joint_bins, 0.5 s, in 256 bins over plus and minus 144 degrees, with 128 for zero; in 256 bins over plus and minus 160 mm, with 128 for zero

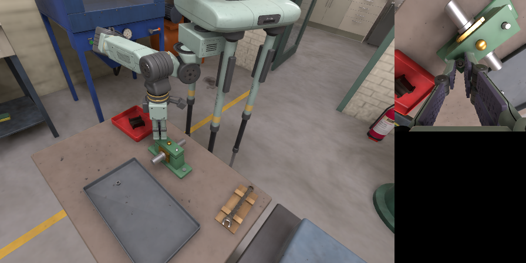R joints 12 113 -73 110 -63 97 -52, 501 317 114, 0 0 -100, 42 91 0, 12. Torso joints 613. Base. Camera 687 808 620, -42 -60 -69, -86 50 8

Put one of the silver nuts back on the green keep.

128 128 128 128 128 128 184 17 128 128 128 128
